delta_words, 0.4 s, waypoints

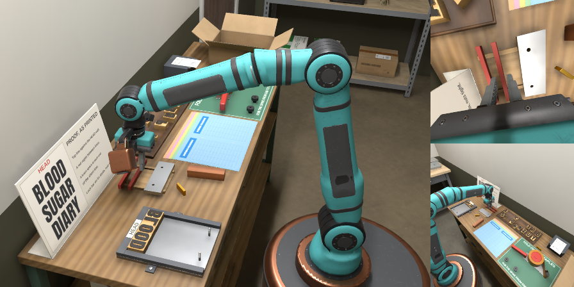R -224 891 1160, 0 100 0, 98 0 -21, 21. Camera 942, 1 57 82, 100 -2 0

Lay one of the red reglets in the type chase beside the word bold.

R down 8
